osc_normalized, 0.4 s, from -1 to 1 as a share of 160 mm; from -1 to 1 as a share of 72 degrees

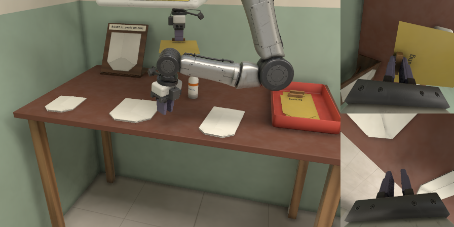R -1 -30 74, 11 12 -99, 86 -51 3, 19. L 454 34 222, 0 0 -100, -97 -25 0, 13. Base. Camera -931 -306 516, 87 24 -43, 26 -96 0

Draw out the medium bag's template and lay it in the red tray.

[0.000, 0.000, 0.000, 0.000, 0.000, 0.000, 0.59, 0.008, 0.001, 0.000, 0.000, 0.000, 0.000, 1.00, 0.000, 0.000, 0.000]
